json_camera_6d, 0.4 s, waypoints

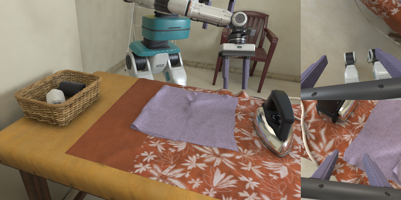R 341 -55 862, -2 100 6, -100 -1 -5, 65. L 322 -364 1048, -4 88 48, -89 18 -41, 128. Camera 409, 4 -88 -48
{"right": {"position": [0.341, -0.055, 0.862], "rotation": [0.047, 0.056, -0.997, -0.999, -0.015, -0.048], "gripper": 0.065}, "left": {"position": [0.322, -0.364, 1.048], "rotation": [0.447, 0.447, -0.774, -0.893, 0.181, -0.411], "gripper": 0.128}}

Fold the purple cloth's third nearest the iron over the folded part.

{"right": {"position": [0.329, -0.015, 0.871], "rotation": [0.054, 0.069, -0.996, -0.998, -0.014, -0.055], "gripper": 0.065}, "left": {"position": [0.322, -0.364, 1.048], "rotation": [0.447, 0.448, -0.774, -0.893, 0.181, -0.411], "gripper": 0.128}}
